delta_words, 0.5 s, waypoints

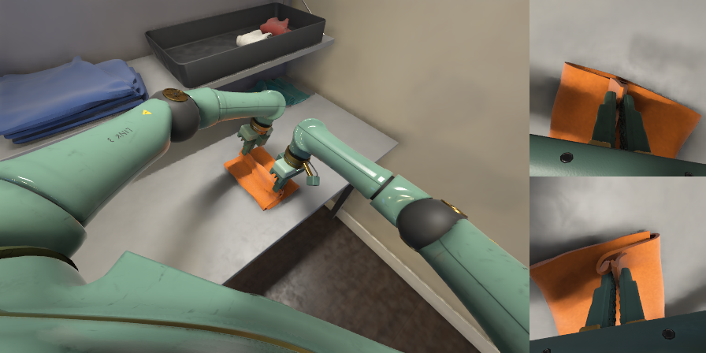R 42 517 328, -32 94 -12, -71 -33 -62, 6. L -68 520 488, -40 92 -2, 70 32 64, 6. Base. Head 17 54. Camera 566, 0 81 58, 100 0 0

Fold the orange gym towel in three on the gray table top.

R left 18 up 29 near 13 tipaway 3 cw 1 tipright 3 open 1 L left 16 up 27 near 12 tipaway 3 tipright 3 open 1
